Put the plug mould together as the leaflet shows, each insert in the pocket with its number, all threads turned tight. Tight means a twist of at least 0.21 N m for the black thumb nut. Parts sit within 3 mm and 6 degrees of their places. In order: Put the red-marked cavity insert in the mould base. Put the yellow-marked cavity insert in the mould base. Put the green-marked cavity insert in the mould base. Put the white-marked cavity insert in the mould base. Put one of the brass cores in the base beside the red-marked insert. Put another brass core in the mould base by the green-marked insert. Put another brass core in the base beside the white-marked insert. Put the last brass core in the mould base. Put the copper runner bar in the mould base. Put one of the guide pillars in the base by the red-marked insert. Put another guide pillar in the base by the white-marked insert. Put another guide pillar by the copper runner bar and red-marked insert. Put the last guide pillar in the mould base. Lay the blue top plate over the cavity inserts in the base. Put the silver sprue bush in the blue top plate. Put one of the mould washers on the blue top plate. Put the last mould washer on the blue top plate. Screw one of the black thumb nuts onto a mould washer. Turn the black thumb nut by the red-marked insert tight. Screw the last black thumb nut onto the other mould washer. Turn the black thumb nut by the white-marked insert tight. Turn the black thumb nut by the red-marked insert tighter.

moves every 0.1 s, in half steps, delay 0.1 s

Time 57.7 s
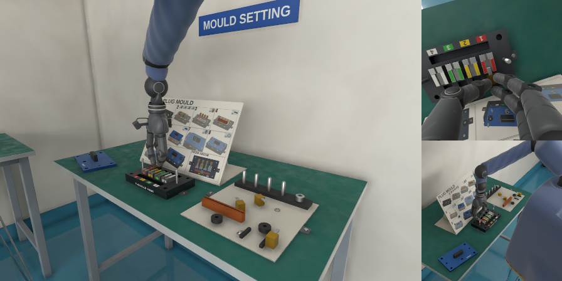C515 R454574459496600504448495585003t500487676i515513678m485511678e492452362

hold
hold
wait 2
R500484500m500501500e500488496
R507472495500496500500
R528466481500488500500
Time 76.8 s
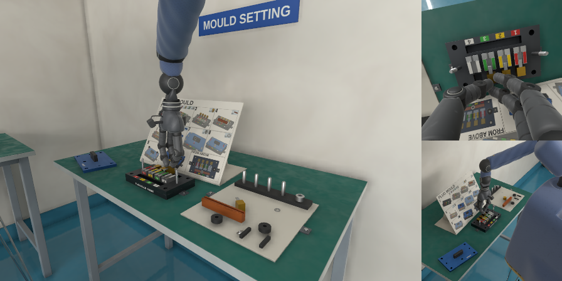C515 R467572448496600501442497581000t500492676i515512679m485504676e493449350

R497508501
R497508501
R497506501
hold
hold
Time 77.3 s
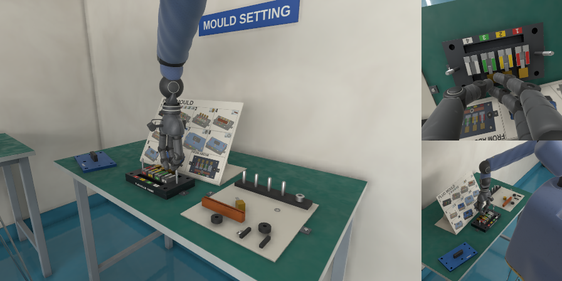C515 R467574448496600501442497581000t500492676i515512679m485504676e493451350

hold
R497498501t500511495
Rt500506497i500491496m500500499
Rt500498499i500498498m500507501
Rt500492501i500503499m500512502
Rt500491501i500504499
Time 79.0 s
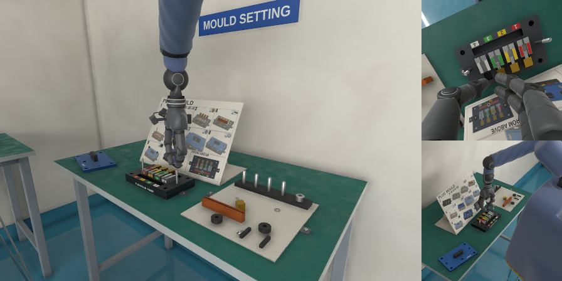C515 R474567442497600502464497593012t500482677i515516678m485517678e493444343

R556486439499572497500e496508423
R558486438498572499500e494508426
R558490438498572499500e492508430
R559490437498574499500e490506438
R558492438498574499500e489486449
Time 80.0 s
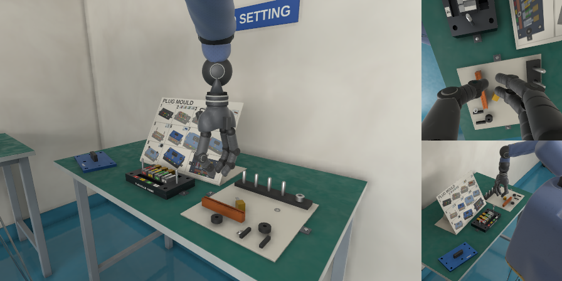C515 R506563408500600501585499553012t500482677i515516678m485517678e488441309

R553502444498568499500e490516463
R545504451498560499500e492516468
R533506464498544499500e495512484
R519506478498526499500
R507502490498512499500
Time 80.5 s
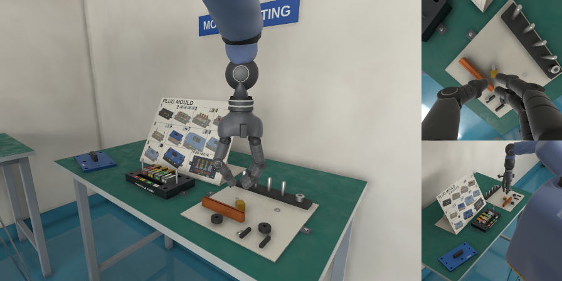C515 R519566396500600500600500503012t500482677i515516678m485517678e486445300

hold
hold
hold
R499510502501500498500
R500522504503500499500
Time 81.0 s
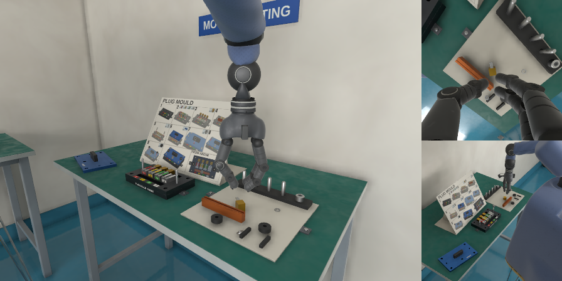C515 R519566395500600499600500500012t500482677i515516678m485517678e486445299

R500530504
R499528502
R497524501
R497520501501500498500
R497518501
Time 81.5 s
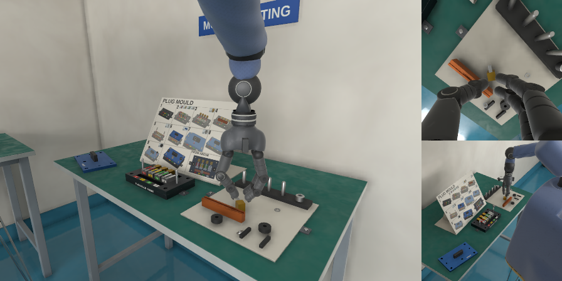C515 R520574395500600500600500500012t500482677i515516678m485517678e486449300

R497512501
R497506501
R497504501
Re501502503
hold
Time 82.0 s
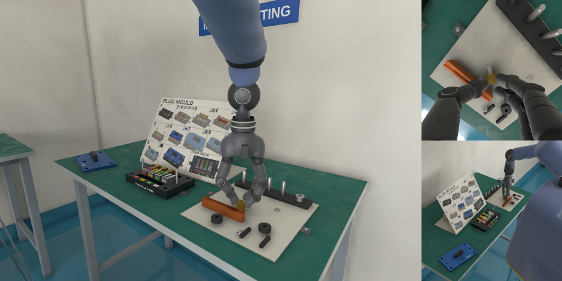C515 R520577395500600500600500500012t500482677i515516678m485517678e487451300

hold
Rt500504500i500497500m500497500
Rt500505500i500496500m500496500
Rt500505500i500496500m500496500
Rt500505500i500496500m500496500
Rt500505500i500496500m500496500
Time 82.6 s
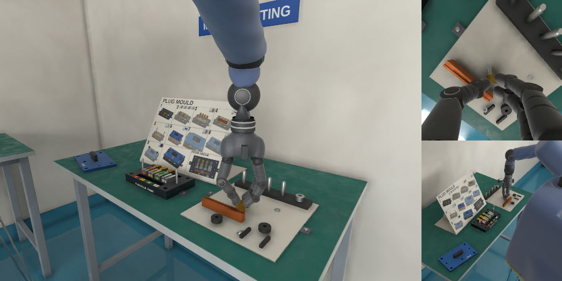C515 R520577395500600501600500500004t500487677i515513678m485513678e487451301

Rt500504500i500499500m500496500
Ri500501500m500496500
Rt500502499i500497499m500499500
Rt500507497i500493498m500496498
Rt500512494i500488496m500492496
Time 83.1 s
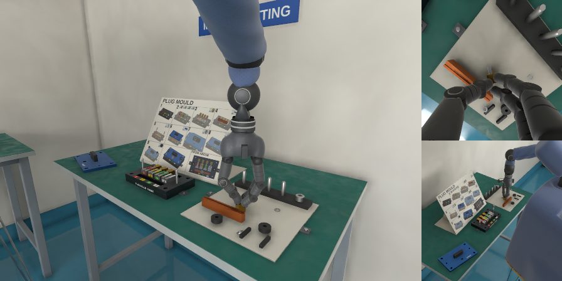C515 R520577395500600501600500500000t500491676i515512678m485508678e487451301

Rt500513494i500487495m500492496
hold
hold
R496484503500498500500
R492468507500492500500
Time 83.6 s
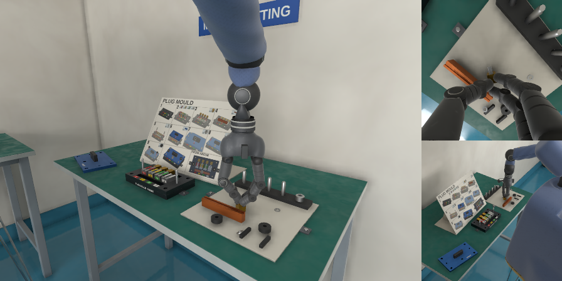C515 R520577395500600501600500500000t500492676i515513679m485504676e487451301

R477458522500474500500
R463456535499456497500e505474521
R454462548499440497500e508472532
R447466556501430498500e509476539
R444474556500426500500e509482534
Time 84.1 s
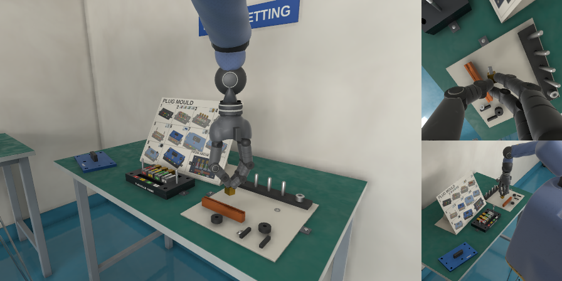C515 R512567404502600501593498537000t500493676i515513679m485505676e487445304

R445478555500426500500e509484539
R444480556500424500500e509482539
R442484557502424501500e508486543
R442486557503424499500e507488545
R442488557503426499500e506486547
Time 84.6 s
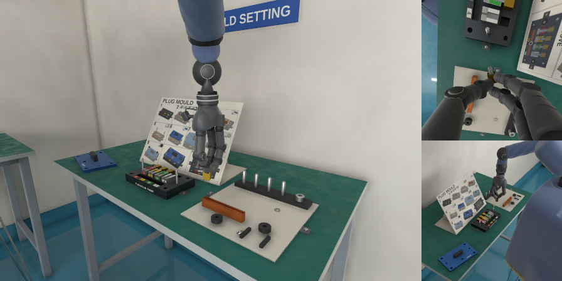C515 R497563419501600503547497588000t500493676i515513679m485505676e490439315

R443490555502426501500e506488551
R444492556502424501500e506492551
R443498558502422501500e506494556
R444502556502426501500e505496557
R447508551502432501500e504498555
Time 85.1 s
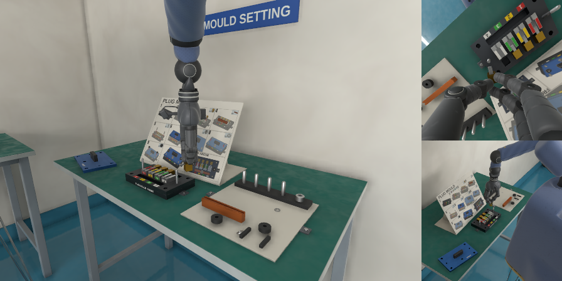C515 R483562434499600504478496597000t500493676i515513679m485505676e491435330

R456512544502442501500e504504548
R468518530502458501500e502510538
R482520517502478501500
R492512507502492501500
hold
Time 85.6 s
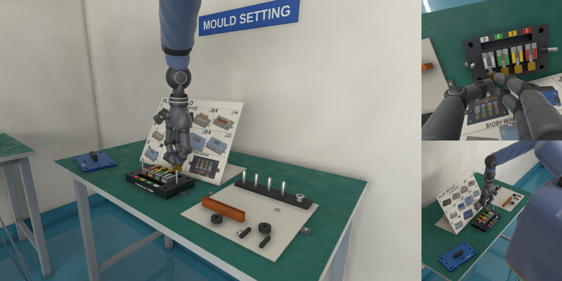C515 R474567442496600504442495581000t500493676i515513679m485505676e492436342

hold
hold
R497502501500502500500
R496508498500506500500
R497512496500508500500
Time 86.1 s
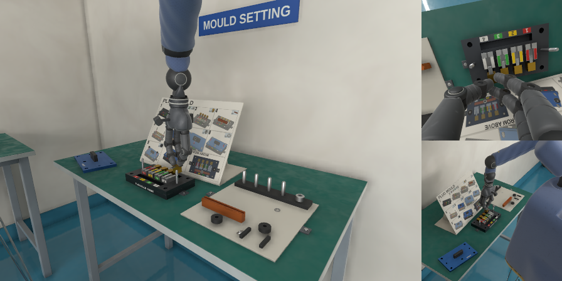C515 R474568442496600504443494582000t500493676i515513679m485505676e492437342

R498512499
R498510499501502498500
R496508500
R496508500
R497508501
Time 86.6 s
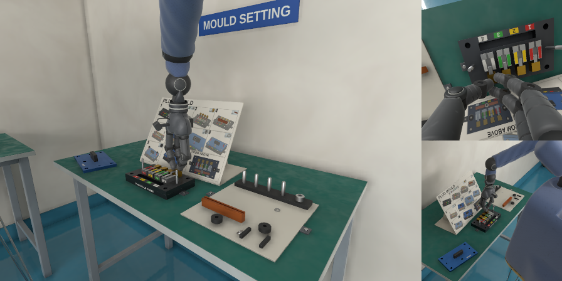C515 R474572442497600505445494584000t500493676i515513679m485505676e493439342

R499506502
R497504501
R497502501
hold
hold
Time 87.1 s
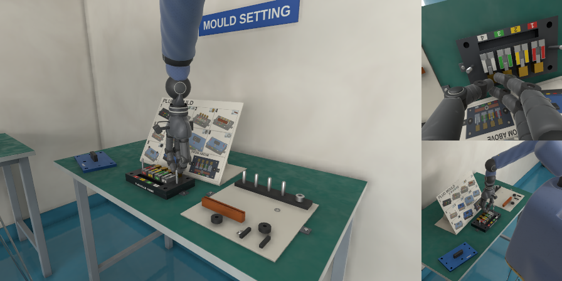C515 R474574442497600505445494584000t500493676i515513679m485505676e493441342

hold
Rt500510495i500488495m500497499
Rt500502498i500494497m500503501
Rt500493500i500500498m500509502
Rt500490501i500503499m500511502
Rt500490501
Rt500495501
hold
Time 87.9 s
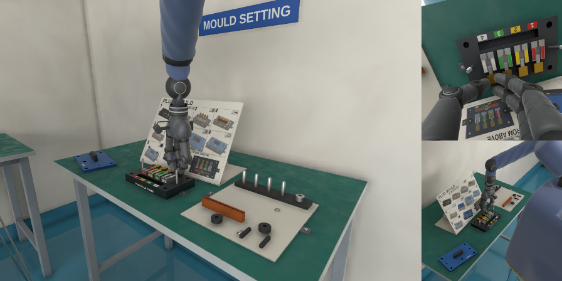C515 R474574442497600505445494584008t500484677i515515678m485515678e493441342

hold
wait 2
R498482499500498500500
R500466496500494500500e497480494
R510452481498478499500e494462481
R522450464498460499500
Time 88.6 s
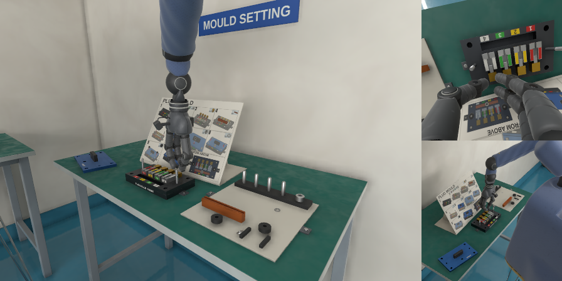C515 R475569441497600505442494581011t500482677i515516678m485516678e492439341

R533460447498444499500
R541472438498432499500
R544480435498428499500e490472451
R544486435497426496500e490472456
R542492436497426496500e490480456
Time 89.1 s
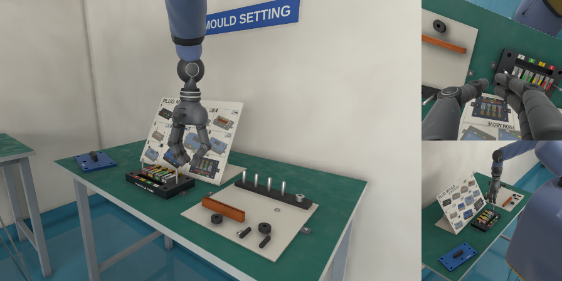C515 R485561426496600502407495536011t500482677i515516678m485516678e490429328

R542496436499426497500e490490451
R540498435499426497500e493520437
R542500434500426496500
R541506433499428497500
R542506436499428497500e490526442
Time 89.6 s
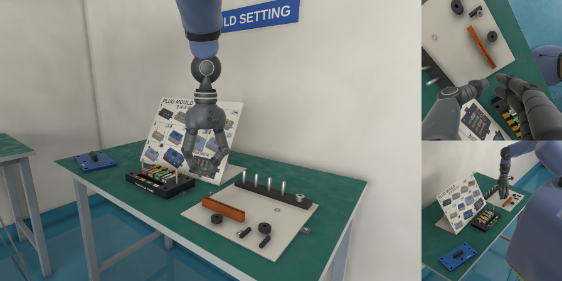C515 R497562408498600500405498469011t500482677i515516678m485516678e487428313

R537508440501432498500e489532440
R531512446501442498500
R523510462502458496500
R513508480499474497500
R505504491
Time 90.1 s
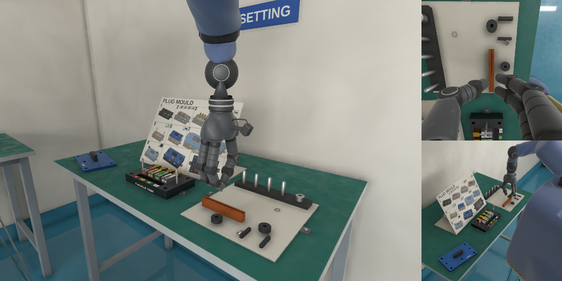C515 R506565394499600501433500426011t500482677i515516678m485516678e484432299

R498500499500496500500
hold
hold
R497510501499502497500
R499522502
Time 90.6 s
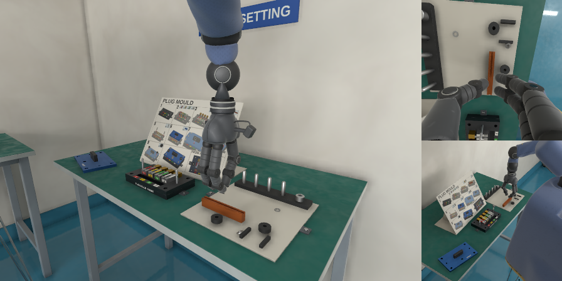C515 R507567394500600500435500424011t500482677i515516678m485516678e484433299

R497528501e506532506
R497528501e505544496
R498526499e504540500
R497520501e504524502
R497516501
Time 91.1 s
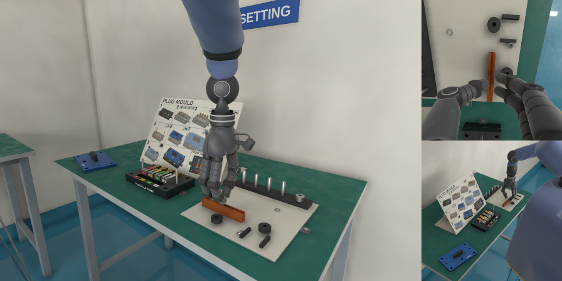C515 R507574394500600500435500424011t500482677i515516678m485516678e485440299

R497512501
R497508501
R497504501498500499500
hold
hold
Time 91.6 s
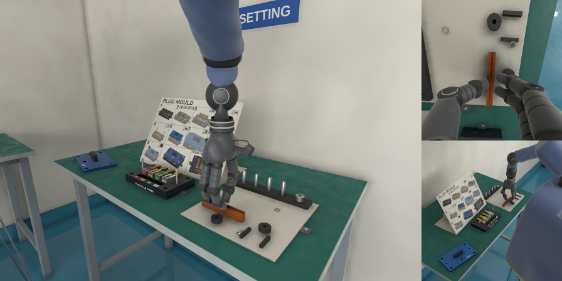C515 R507577394501600499435500424011t500482677i515516678m485516678e486442300

Rt500505500i500495500m500496500
Rt500506500m500495500
Rt500506500i500495500m500495500
Rt500506500i500494500m500495500
Ri500495500m500495500
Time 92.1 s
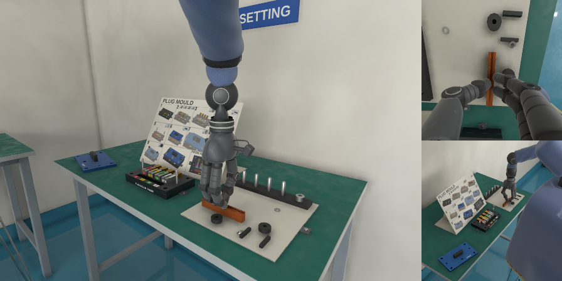C515 R507577394501600499435500424001t500488677i515511678m485512678e486442300

Rt500503499i500497499m500498499
Rt500509496i500493497m500493497
Rt500515492i500488494m500489495
Rt500520490i500485493m500485494
R497496501
R495484502
R490472506
R472460521m500485493
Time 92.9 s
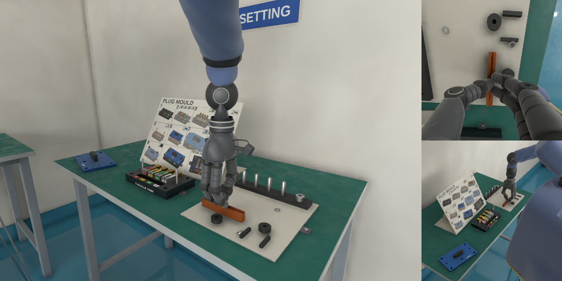C515 R507576394500600499435500424000t500492677i515508678m485508678e486442300

R448454538
R427458556
R412464566500500500500e512484545
R405470571e513482560
R402474572e515490565
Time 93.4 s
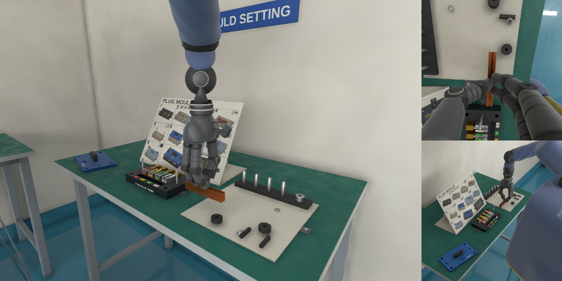C515 R492567404501600500435500424000t500492677i515508678m485508678e487437307

R399480573e515492572
R400484571e514496578
R399486573e512496586
R402490572502500501500e509500589
R413496564e505504583
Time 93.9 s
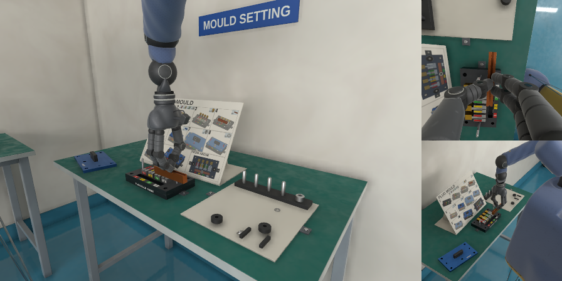C515 R466563423501600499435500424000t500492677i515508678m485508678e491434330

R426504553e503510579
R449512536
R469516520
R487510507
hold
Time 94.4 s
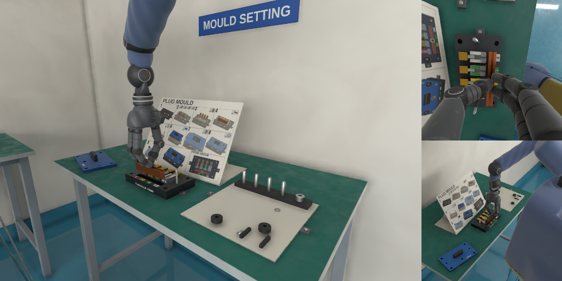C515 R450566435501600500435501424000t500492677i515508678m485508678e492437348

hold
hold
R500504500504500502500
R500512500506500506500
R501512498505500507500
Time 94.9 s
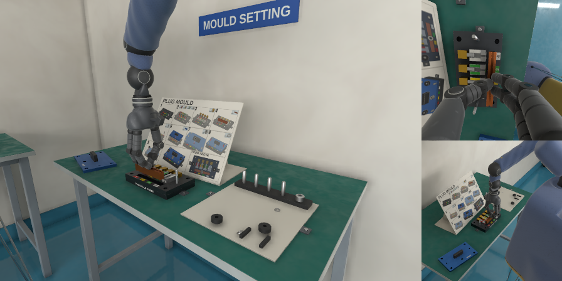C515 R450568436500600502435501424000t500492677i515508678m485508678e493439345

R501508498504500505500
R497506501
R497502501
R500498500500500500500
R502496496
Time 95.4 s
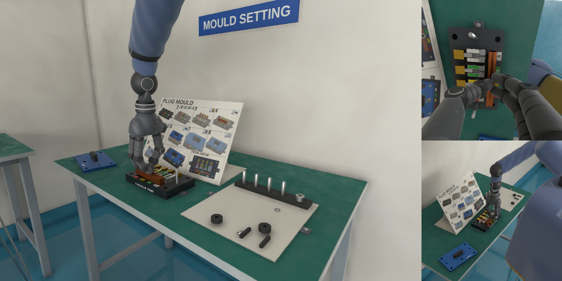C515 R450571436496600504435501424000t500492677i515508678m485508678e493442343

R501498498
R497500501497500496500
R496502503
R496502503497500496500
R496502503498500495500
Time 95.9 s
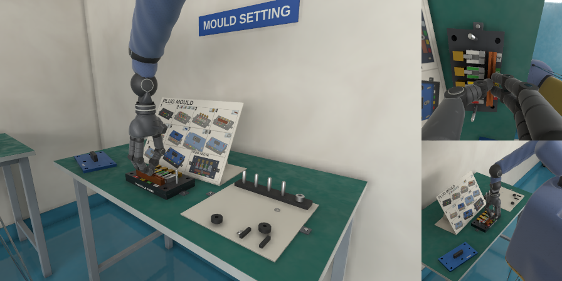C515 R450572435498600503435500424000t500492677i515508678m485508678e493442345

R496500503497500494500
R496500503
R496500503
hold
hold
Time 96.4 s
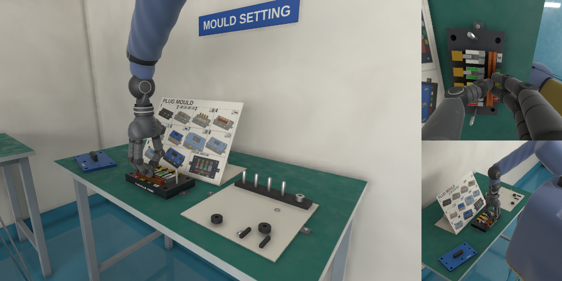C515 R450574436500600501435501424000t500492677i515508678m485508678e493443348

hold
R497498501t500517491i500486493m500487493
Rt500507495i500495496m500495496
R497496501t500495499i500504499m500504499
Rt500492500i500507500m500507500
Rt500490501i500508501m500508501
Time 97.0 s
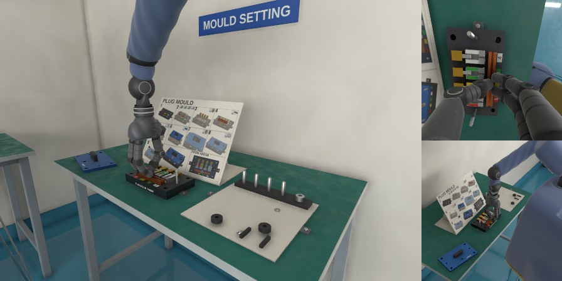C515 R450574436501600501435501424000t500490675i515509677m485509677e493443348

Rt500494501i500505501m500505501
Rt500498500
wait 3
Rt500500501
hold
hold
R497500501
Rt500499500
hold
hold
R500484500t500494501i500504500m500504500
